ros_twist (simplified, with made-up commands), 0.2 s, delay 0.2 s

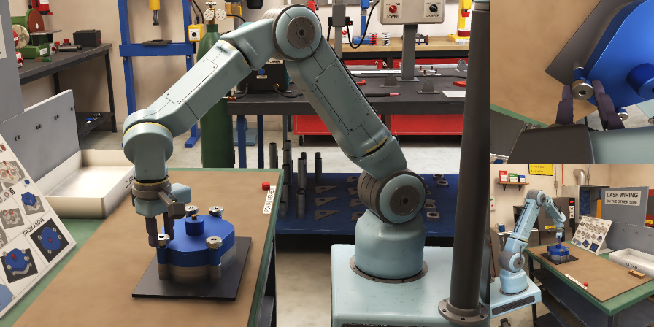R 510 235 105, 1 0 -100, -58 -82 0, 27. Base. Camera 203 1221 563, 13 -95 -30, -99 -13 -3

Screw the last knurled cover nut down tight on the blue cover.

twist: {linear: {x: 0.009, y: -0.028, z: -0.003}, angular: {x: 0.02, y: 0.01, z: -2.13}}
gripper: {position: 0.000}
cmd_vel: {linear: {x: 0.000, y: 0.000}, angular: {z: 0.00}}
